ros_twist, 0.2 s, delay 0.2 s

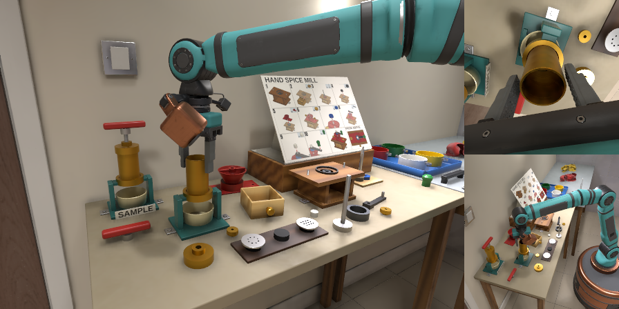R 441 655 154, 0 1 -100, -62 -79 -1, 60. Camera -158 638 344, 96 -10 -27, -10 -99 1

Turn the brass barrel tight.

twist: {linear: {x: 0.002, y: 0.001, z: 0.000}, angular: {x: -0.01, y: 0.01, z: -0.04}}
gripper: {position: 0.041}
